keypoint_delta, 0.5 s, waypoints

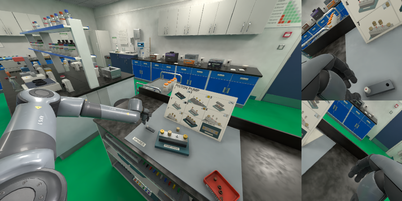R 556 361 146, -1 100 0, 59 0 80, 56, tips 17 11 124, 27 83 125, 6 83 124, -16 83 121. L -38 507 544, -2 100 -2, -34 -2 -94, 20, tips 17 -29 123, 25 -66 125, 6 -65 124, -13 -40 67. Base. Camera 583, 0 52 85, 100 0 0

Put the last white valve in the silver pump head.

R501501499502499504496499497t500500500i500500500m500500500r500500500 L498511489517504516492495530t500500500i500500500m500500500r500500500 B500500500
